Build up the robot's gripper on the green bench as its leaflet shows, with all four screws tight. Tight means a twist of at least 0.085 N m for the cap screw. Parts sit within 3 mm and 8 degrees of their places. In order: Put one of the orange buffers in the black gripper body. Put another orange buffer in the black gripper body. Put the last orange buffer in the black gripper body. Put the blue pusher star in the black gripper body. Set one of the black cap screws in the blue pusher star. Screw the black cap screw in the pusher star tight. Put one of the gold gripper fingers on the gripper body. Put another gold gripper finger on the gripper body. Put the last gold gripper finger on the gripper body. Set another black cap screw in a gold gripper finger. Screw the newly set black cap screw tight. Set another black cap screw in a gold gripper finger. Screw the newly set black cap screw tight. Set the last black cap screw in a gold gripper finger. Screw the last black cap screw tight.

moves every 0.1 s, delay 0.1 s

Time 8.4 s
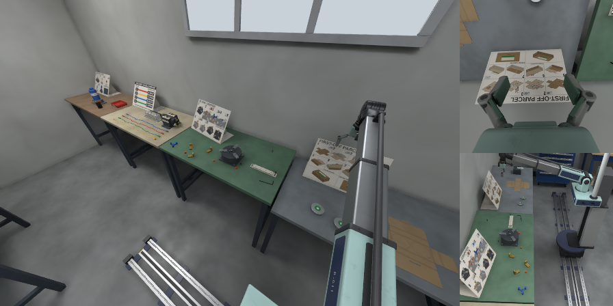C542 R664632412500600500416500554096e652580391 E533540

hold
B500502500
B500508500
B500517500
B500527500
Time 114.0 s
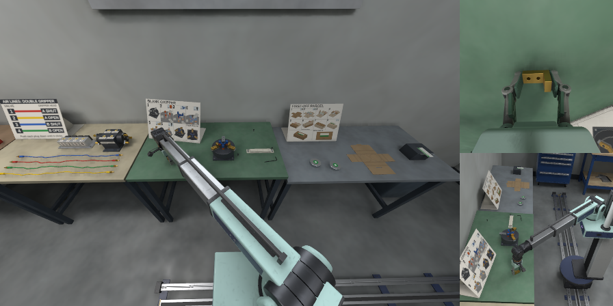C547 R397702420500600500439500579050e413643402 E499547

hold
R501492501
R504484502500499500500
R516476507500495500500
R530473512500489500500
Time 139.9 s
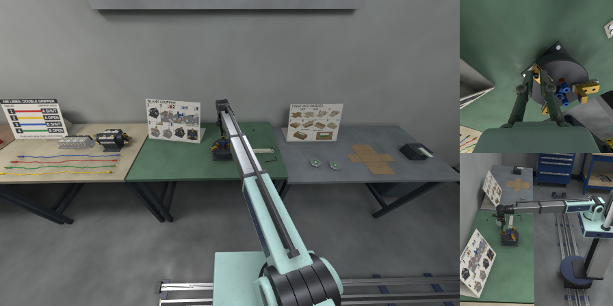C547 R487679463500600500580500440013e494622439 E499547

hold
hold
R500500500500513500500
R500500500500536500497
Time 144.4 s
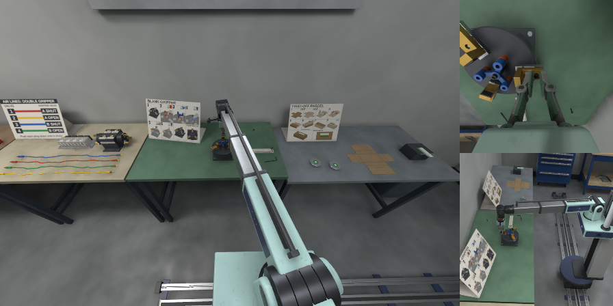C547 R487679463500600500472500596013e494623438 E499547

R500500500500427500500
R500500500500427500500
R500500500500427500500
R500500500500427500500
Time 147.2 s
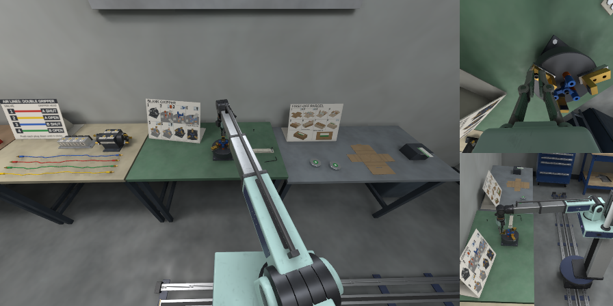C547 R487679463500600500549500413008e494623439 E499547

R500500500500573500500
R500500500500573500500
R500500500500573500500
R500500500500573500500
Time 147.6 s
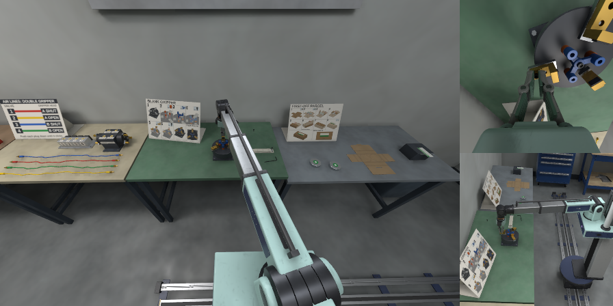C547 R487679463500600500465500406008e494623438 E499547

R500500500500573500500
R500500500500573500500
R500500500500573500500
R500500500500573500500
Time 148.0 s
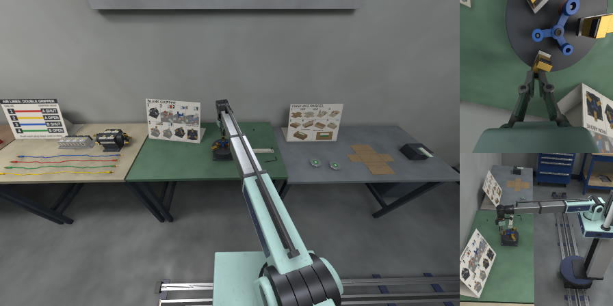C547 R487679463500600500406500467008e494623438 E499547

R500500500500573500500
R500500500500572500500
R500500500500572500500
R500500500500573500500
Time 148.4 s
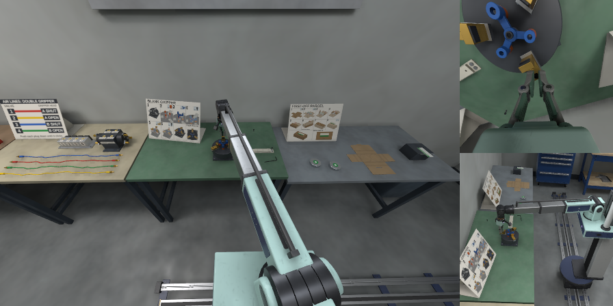C547 R487679463500600500419500559008e494623438 E499547

R500500500500573500500
R500500500500573500500
R500500500500573500500
R500500500500573500500
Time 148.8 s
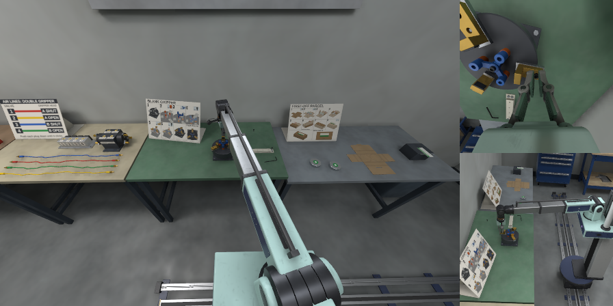C547 R487679463500600500483500599008e494623438 E499547

R500500500500573500500
R500500500501573500500
R500500500501573500500
R500500500501560500500
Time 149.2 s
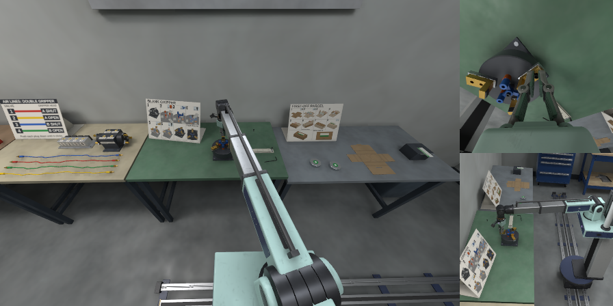C547 R487679463500600500565500576008e494623439 E499547

R500500500500536500500
R500500500500515500500
hold
hold
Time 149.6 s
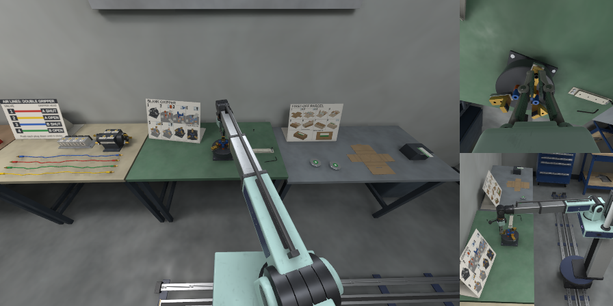C547 R487679463500600500591500542008e494623438 E499547

hold
R500500500500500500510
R500500500500500500505
hold
hold
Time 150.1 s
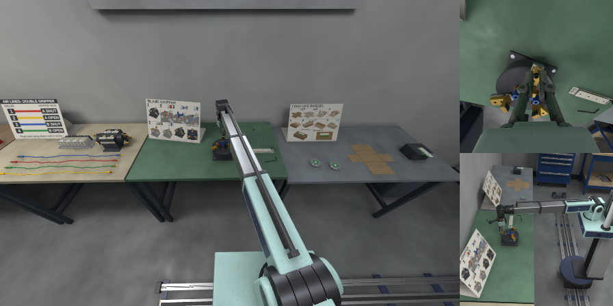C547 R487679463500600500591500542018e494623438 E499547

hold
hold
R500500500500487500500
R500500500500464500500
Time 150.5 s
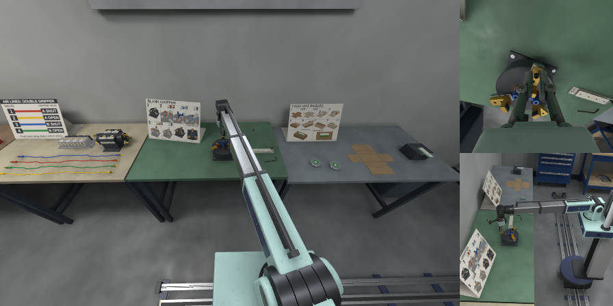C547 R487679463500600500591500542013e494623438 E499547

R500500500500442500500
R500500500500431500500
R500500500500428500500
R500500500500427500500
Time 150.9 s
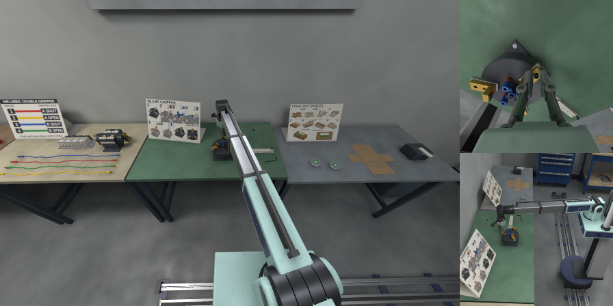C547 R487679463500600500546500589013e494623438 E499547

R500500500500427500500
R500500500500427500500
R500500500500427500500
R500500500500427500500
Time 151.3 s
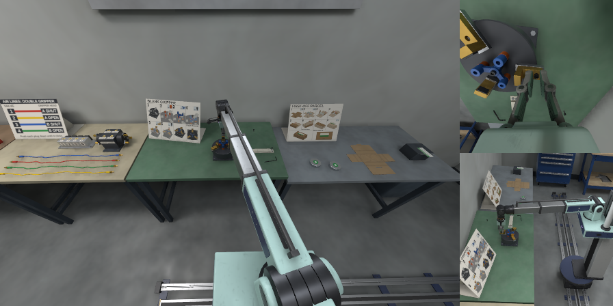C547 R487679463500600500472500596013e494623438 E499547

R500500500500427500500
R500500500500427500500
R500500500500427499500
R500500501500427499500
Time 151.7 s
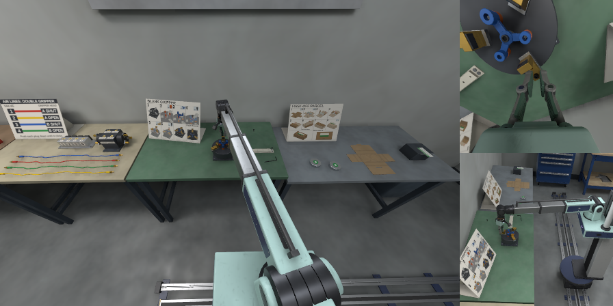C547 R487679463500600500408500540013e494623438 E499547

R500500500500427500500
R500500500500427500500
R500500500500427500500
R500500500500427500500
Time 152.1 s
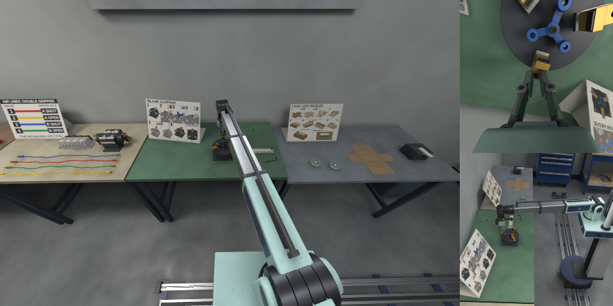C547 R487679463500600500411500455013e494623438 E499547

R500500500500427500500
R500500500500428500500
R500500500500428500500
R500500500500427499500
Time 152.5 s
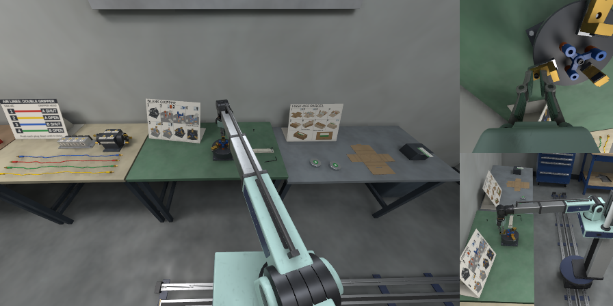C547 R487679463500600500477500403013e494623438 E499547

R500500500500427499500
R500500500500427500500
R500500500500440500500
R500500500500463500500
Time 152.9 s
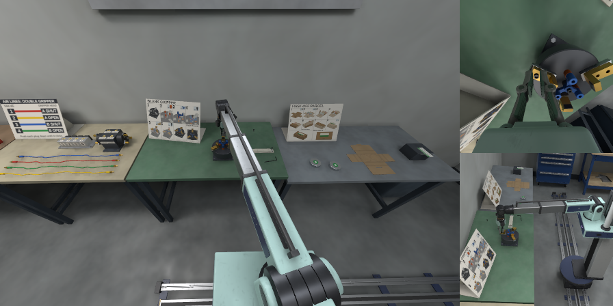C547 R487679463500600500568500426013e494623439 E499547

R500500500500485500487
hold
hold
hold
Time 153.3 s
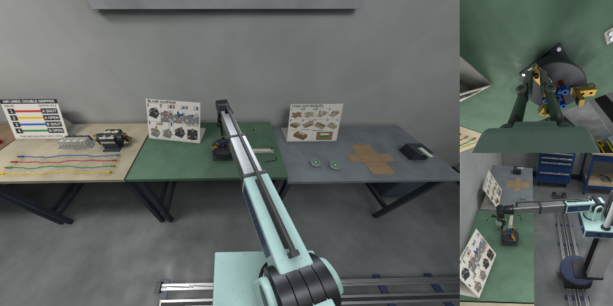C547 R487679463500600500582500443009e494623439 E499547

hold
hold
R500500500500512500500
R500500500500533500500
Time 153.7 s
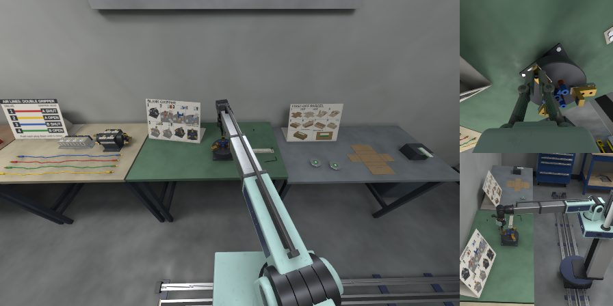C547 R487679463500600500582500443008e494623439 E499547

R500500500501553500500
R500500500501563500500
R500500500500566500500
R500500500500567500500
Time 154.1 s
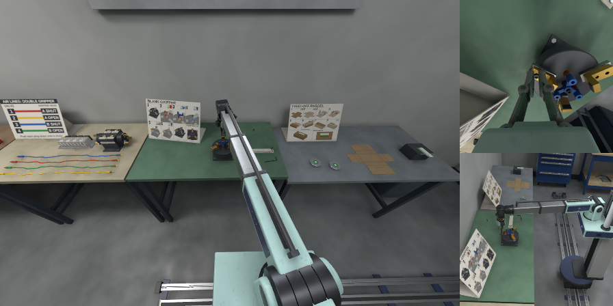C547 R487679463500600500544500410008e494623438 E499547

R500500500500567500500
R500500500500567500500
R500500500500567500500
R500500500500567500500
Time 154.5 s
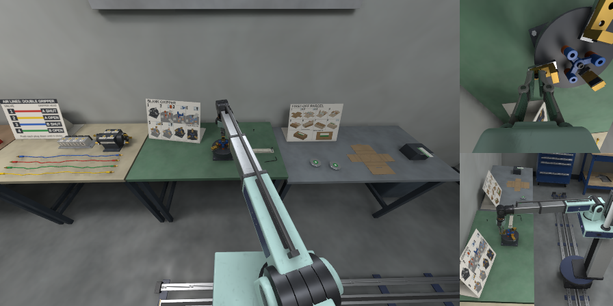C547 R487680463500600500457500410008e494623438 E499547

R500500500500567500500
R500500500500568500500
R500500501500568500500
R500500501500567500500
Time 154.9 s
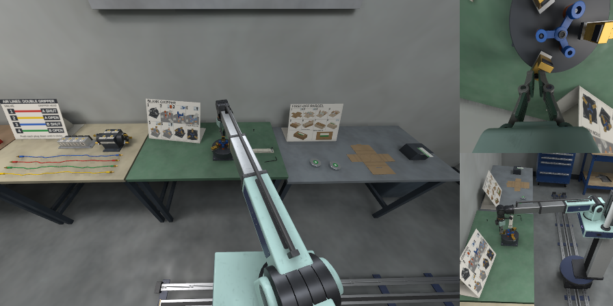C547 R487680463500600500409500459008e494623438 E499547

R500500501500567500500
R500500501501567500500
R500500501501567500500
R500500501501567500500
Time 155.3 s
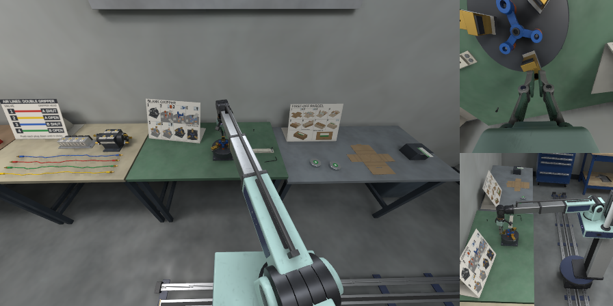C547 R487680463500600500412500547008e494623439 E499547

R500500501500567500500
R500500500500567500500
R500500500500555500500
R500500500501534500500
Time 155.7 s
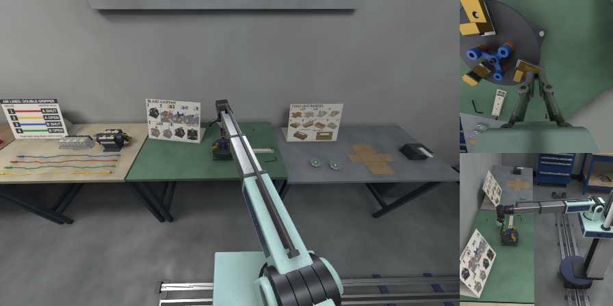C547 R487680463500600500472500596008e494623439 E499547

hold
hold
hold
R500500500500501500500
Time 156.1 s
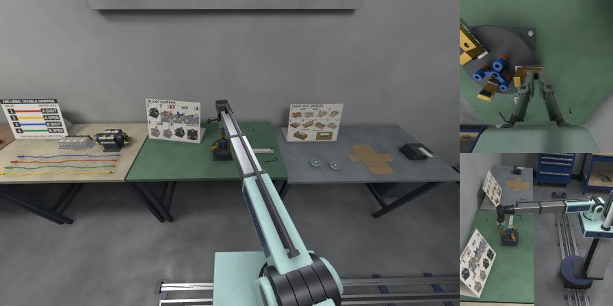C547 R487680463500600500491500600008e494623438 E499547

hold
hold
R500500500500501500510
R500500500500501500505
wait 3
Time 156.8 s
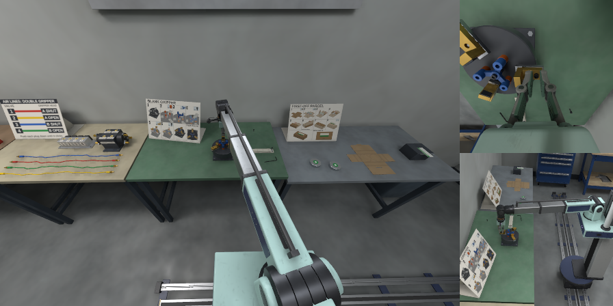C547 R487680463500600500492500600013e494623438 E499547

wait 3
R500492500
R502484501500499500500
R508474506500496500500
R518472512500492500500
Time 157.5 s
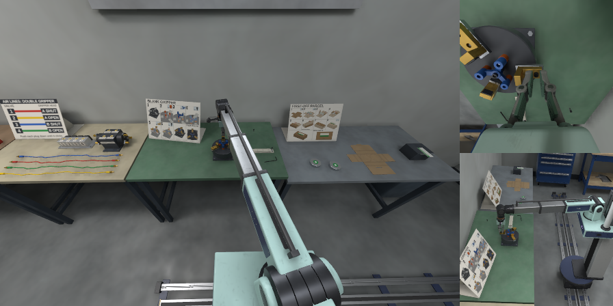C547 R487676462500600501494499600013e493619437 E499547

R533482523500480500500
R547495532499468500509
R555510537499455500500
R557518539500448500500
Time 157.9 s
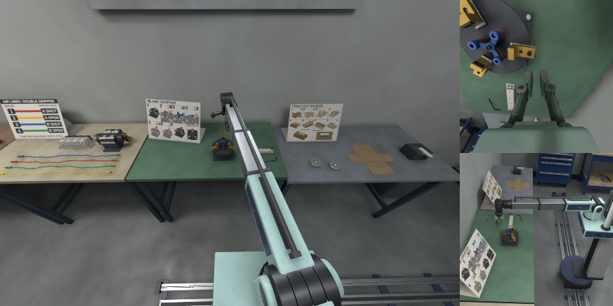C547 R499671471500600500466500594013e506616448 E499547

R556521538500442500500
R555521538500440500500
R555521539500439500500
R555522538501439500500
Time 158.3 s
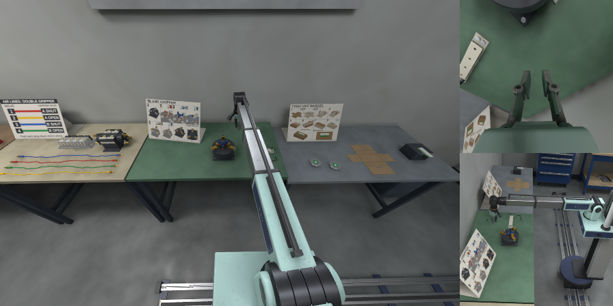C547 R519678484500600500414500552022e524622462 E499547

R556522538501442500500
R555522537501447499500
R550522535500457499500
R543522530500467499500
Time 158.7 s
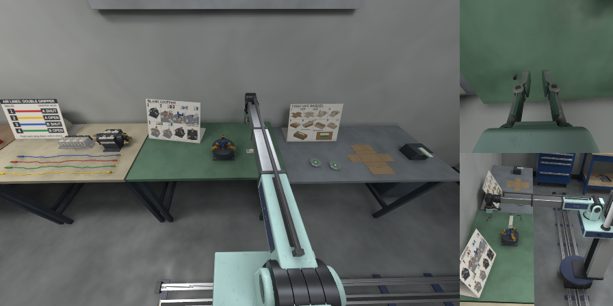C547 R536684496499600500400499494022e537627471 E499547

R531519522500480500500
R522516514
R511511507501497500500
R505506503
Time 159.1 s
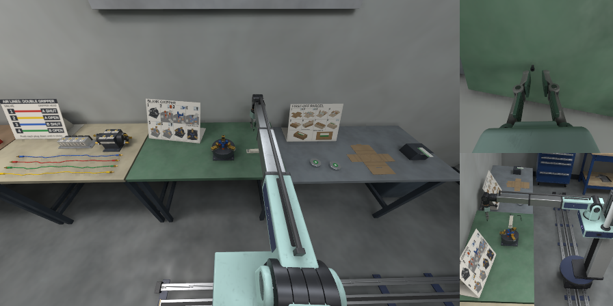C547 R548690503499600500406499466022e547632478 E499547

hold
hold
hold
R500507500
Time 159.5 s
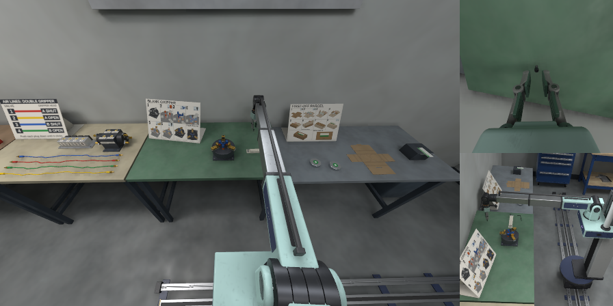C547 R549693506500600500407500464022e549635480 E499547

R500514500
R500517500
R500514500
R500508500
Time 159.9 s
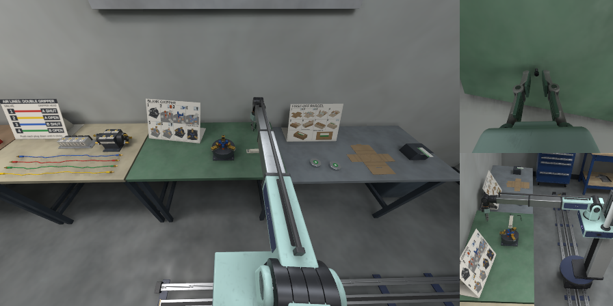C547 R550696504500600500406500465022e549637479 E499547

hold
hold
hold
R500500500500500500485
hold
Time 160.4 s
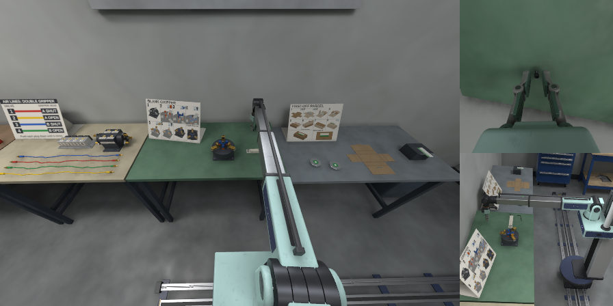C547 R549699506500600501407500464022e549640480 E499547

hold
hold
hold
hold
R500500500500500500497
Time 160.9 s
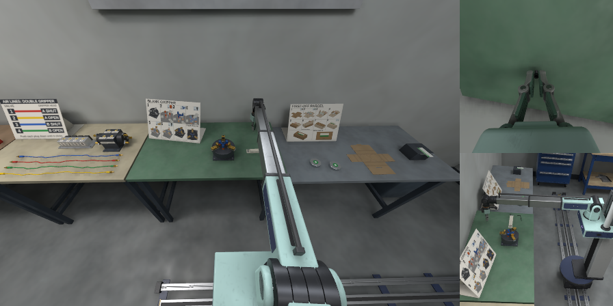C547 R549699506500600501407500464008e549640480 E499547

hold
hold
R499492499
R498484497500499500500
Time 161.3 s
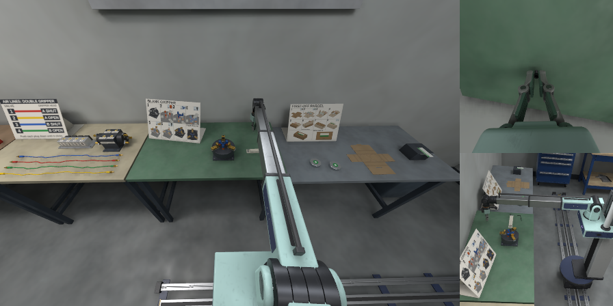C547 R549698506500600500407500464008e549640480 E499547

R492475487500494500500
R484472474500486500500
R475471460500471500500
R469472451500457500500
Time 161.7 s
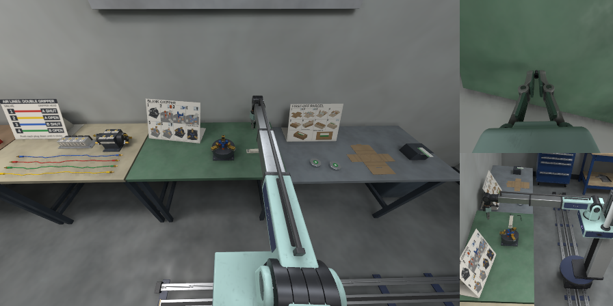C547 R546689499500600501410500456008e546632475 E499547

R468474448500447499500
R469476449500442499500
R470478451499440499500
R471480454499439500500
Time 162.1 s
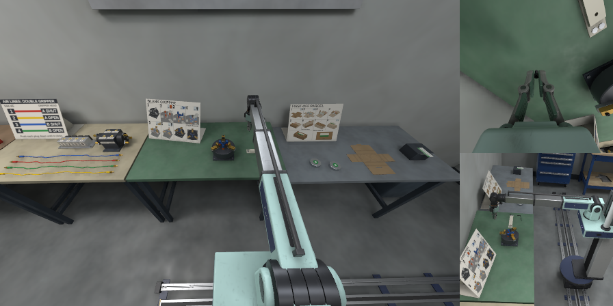C547 R535681483500600501454501411008e537625459 E499547

R473481456499438500500
R473481457499438500500
R473481457500438500500
R473481456500439500500
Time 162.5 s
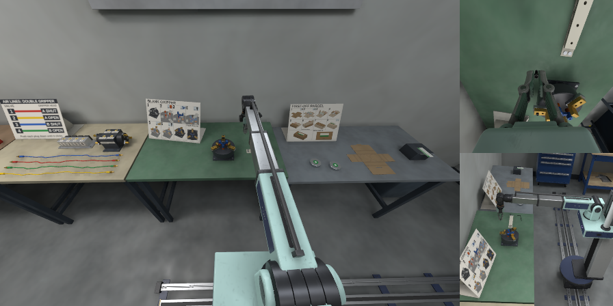C547 R526675467500600500526500403008e528619444 E499547

R472480454500439500500
R471480452499439500500
R468482449499440500500
R467486448499444500500
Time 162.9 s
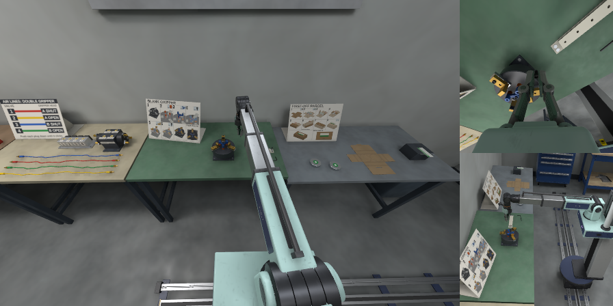C547 R514667449500600500589500454008e518612424 E499547

R471499452500454500500
R477512461500467500500
R486521476500481501500
R493521489
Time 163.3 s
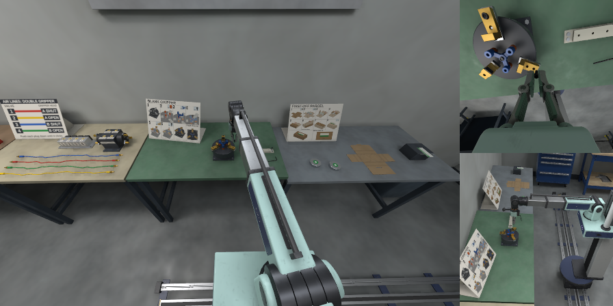C547 R506669434500600501600500497008e511614410 E499547

R497515497
hold
hold
hold
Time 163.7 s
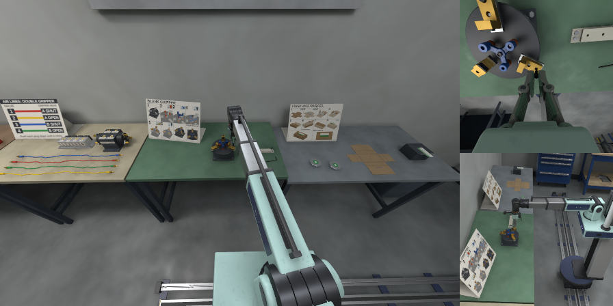C547 R504671432500600500600500498008e509616408 E499547

hold
R500501500
R500503500
R500506500
R500507500
R500506500
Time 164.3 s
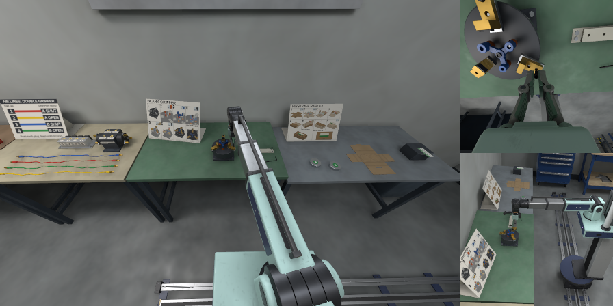C547 R505674433500600500600500499008e510619409 E499547

R500505500
R500505500
R500505500
R500506500
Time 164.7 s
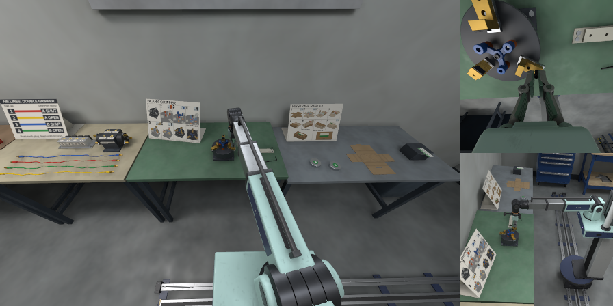C547 R505676433500600500600500499008e510620409 E499547

R500506500
R500506500
R500506500
hold
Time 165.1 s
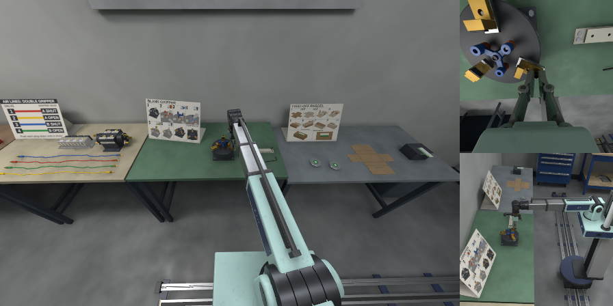C547 R505678433500600500600500499008e510621409 E499547

R500503500
hold
hold
R500501501500523500500
R500501501500546500500
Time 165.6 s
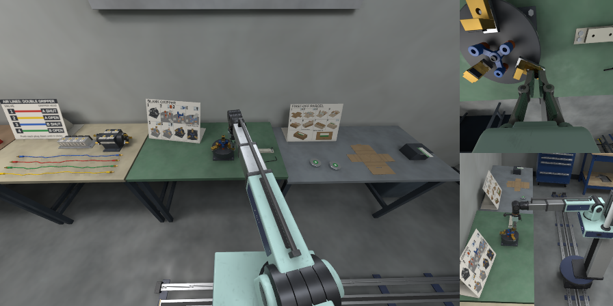C547 R505679433500600500600500494008e510622409 E499547

R500501501499565500500
R500501501500569500500
R500501500500570500500
R500501500500570500500
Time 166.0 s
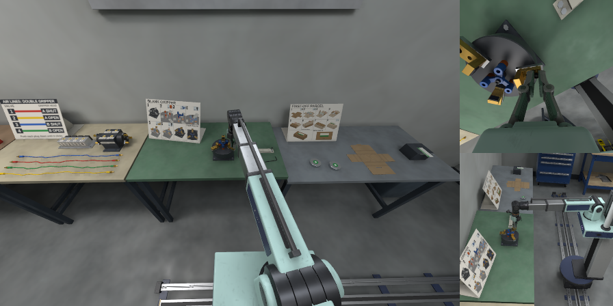C547 R505679433500600500574500432008e510622409 E499547

R500501500500571500500
R500501500500571500500
R500501500500571500500
R500501500500570500500
